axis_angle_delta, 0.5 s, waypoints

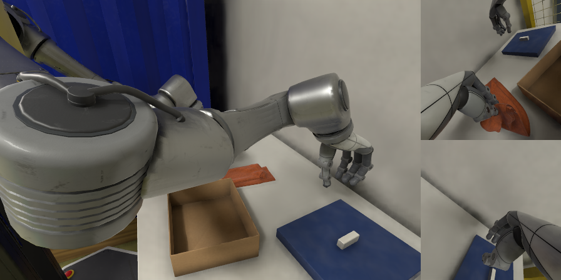R 684 -541 142, 0 0 -100, 98 -18 0, 31, tips 15 27 134, 25 75 136, 6 74 135, -11 76 131. L 556 -232 109, -1 0 -100, -86 50 1, 0, tips 17 -39 135, 26 -55 136, 10 -56 137, -11 -52 132. Base. Camera 251 -740 456, 44 78 -45, 85 -52 -6

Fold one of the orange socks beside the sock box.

right position: 0.0 0.0 0.0; gripper: 3.1; thumb: 0.0 0.0 0.0; index: 0.0 0.0 -0.1; middle: 0.0 0.0 0.0; ring: 0.0 0.0 0.0
left position: 5.8 -3.1 -3.4; rotation: -0.01 -0.02 1.00 18.7; thumb: 0.5 -3.9 -1.9; index: -0.8 2.3 -1.1; middle: -0.4 1.4 -0.8; ring: 0.0 0.0 0.0
base: 0.0 0.0 0.0
